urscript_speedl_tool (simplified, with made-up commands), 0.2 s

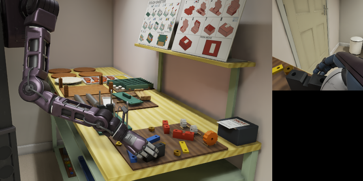R 63 441 830, 58 69 44, 61 0 -79, 37, tips 13 15 105, 20 64 105, 5 64 105, -9 34 56, -18 33 50. Base. Camera 486, 1 26 97, 100 -3 0

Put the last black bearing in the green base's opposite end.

speedl(in_tool([0.000, 0.000, 0.000, 0.00, 0.00, 0.00]), a=5)
rq_move(147)
set_thumb([0.000, 0.015, 0.000])
set_index([0.000, -0.013, 0.000])
set_middle([0.000, -0.012, 0.000])
set_ring([0.000, 0.000, 0.000])
set_little([0.000, 0.000, 0.000])
set_base([0.000, 0.000, 0.00])
